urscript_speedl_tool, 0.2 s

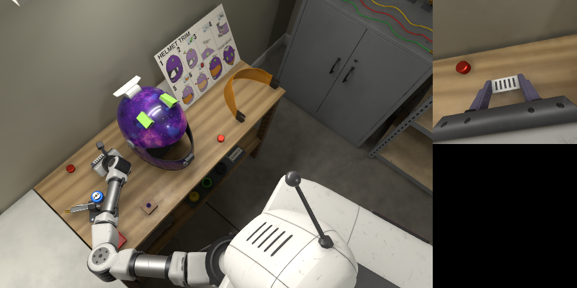R -418 1314 567, -57 70 43, 60 0 80, 55. Base. Camera 2083, 5 89 44, 100 -5 0

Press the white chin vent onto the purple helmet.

speedl(in_tool([0.023, 0.000, -0.022, 0.00, 0.00, 0.00]), a=5)
rq_move(149)
set_base([0.000, 0.000, 0.00])
